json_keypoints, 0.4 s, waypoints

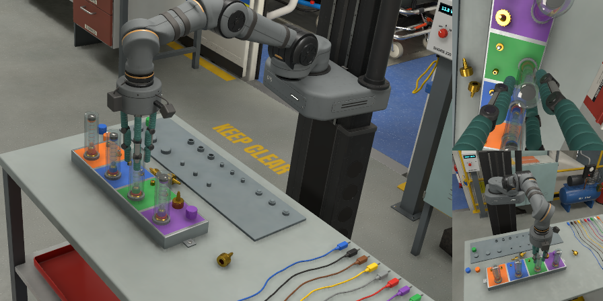R 664 203 144, -1 1 -100, 41 91 0, 36. Base. Camera 1232 1496 990, -46 -74 -50, -87 48 9
{"arm": {"points": [665.0, 201.8, 264.5, 652.6, 177.3, 144.4, 675.6, 227.9, 144.6]}, "base": [0.0, 0.0, 0.000]}

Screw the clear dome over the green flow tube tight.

{"arm": {"points": [665.3, 201.9, 264.7, 640.2, 195.7, 144.9, 688.6, 207.8, 144.5]}, "base": [0.0, -0.5, 0.000]}
